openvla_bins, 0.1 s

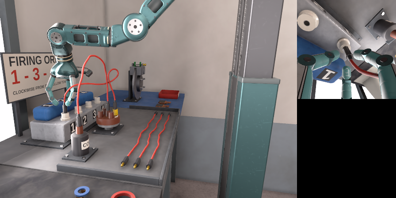R -317 11 780, -2 100 -8, 2 -8 -100, 32, tips 0 -24 153, 21 12 153, -21 12 152. Base. Camera 1130, 2 -98 -22

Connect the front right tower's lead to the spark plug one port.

128 122 132 123 128 128 57 128 128 128 128 128 128 128 128 128 128 128 128
